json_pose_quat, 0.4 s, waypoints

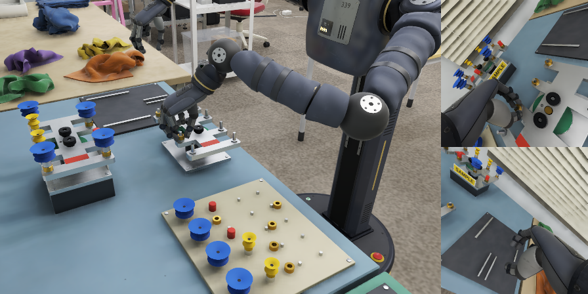R 536 -348 183, 0 0 -100, 100 0 0, 37, tips 15 21 124, 24 72 125, 6 73 125, -10 40 66, -21 39 59. L 611 31 86, -1 0 -100, -91 42 1, 10, tips 15 -32 124, 24 -57 126, 6 -58 125, -10 -43 55, -22 -42 51. Base. Camera 934 791 547, -42 -74 -52, -87 49 1
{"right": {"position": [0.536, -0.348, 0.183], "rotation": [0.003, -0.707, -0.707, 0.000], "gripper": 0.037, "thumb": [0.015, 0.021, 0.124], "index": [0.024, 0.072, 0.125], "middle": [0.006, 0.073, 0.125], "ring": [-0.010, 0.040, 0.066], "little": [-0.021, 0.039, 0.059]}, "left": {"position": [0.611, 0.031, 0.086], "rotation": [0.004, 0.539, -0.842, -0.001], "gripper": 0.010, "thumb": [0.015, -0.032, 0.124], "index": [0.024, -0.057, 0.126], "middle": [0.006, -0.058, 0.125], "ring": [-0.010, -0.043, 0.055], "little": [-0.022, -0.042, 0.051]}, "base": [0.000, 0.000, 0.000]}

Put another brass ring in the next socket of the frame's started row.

{"right": {"index": [0.024, 0.073, 0.125], "middle": [0.006, 0.073, 0.126], "little": [-0.021, 0.040, 0.059]}, "left": {"position": [0.612, 0.031, 0.086], "gripper": 0.008, "thumb": [0.015, -0.031, 0.124], "index": [0.024, -0.056, 0.126], "middle": [0.007, -0.057, 0.125], "ring": [-0.010, -0.043, 0.056], "little": [-0.021, -0.041, 0.051]}}
